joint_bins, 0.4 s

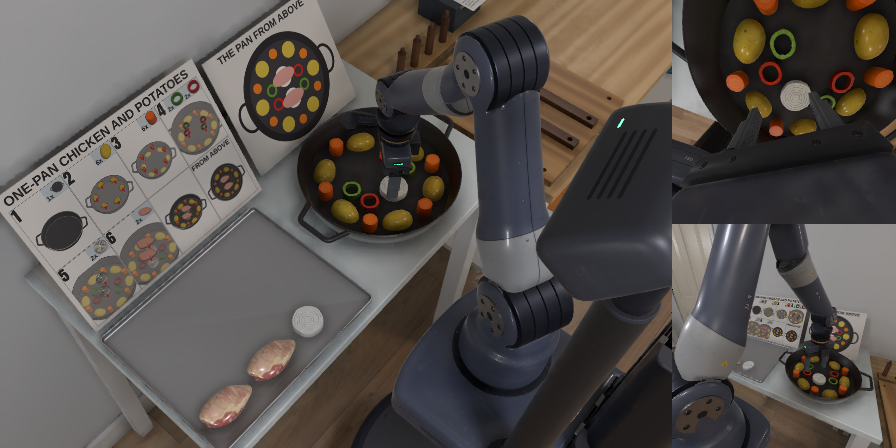R joints 23 34 101 0 45 -69, 425 -155 940, 1 0 -100, 71 -70 0, 70. Torso joints 548. Base. Camera -67 578 2072, 36 -43 -83, -75 -66 1

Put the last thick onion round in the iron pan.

85 106 156 128 122 171 162 128 128 128 128
